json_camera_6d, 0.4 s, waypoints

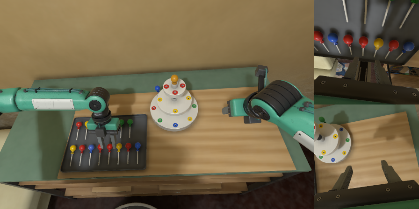R 265 20 591, 5 13 99, 100 -6 -4, 70. L -196 164 719, 4 87 50, 100 1 -9, 38. Base. Camera 763, -7 -55 -83
{"right": {"position": [0.265, 0.020, 0.591], "rotation": [-0.050, -0.990, 0.130, 0.997, -0.056, -0.044], "gripper": 0.070}, "left": {"position": [-0.196, 0.164, 0.719], "rotation": [0.082, -0.499, 0.863, 0.996, 0.009, -0.089], "gripper": 0.038}, "base": [0.000, 0.000, 0.000]}

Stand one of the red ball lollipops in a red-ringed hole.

{"right": {"position": [0.265, 0.020, 0.591], "rotation": [-0.050, -0.990, 0.130, 0.997, -0.056, -0.044], "gripper": 0.070}, "left": {"position": [-0.208, 0.198, 0.728], "rotation": [0.016, -0.384, 0.923, 0.998, -0.057, -0.041], "gripper": 0.038}, "base": [0.000, 0.000, 0.000]}
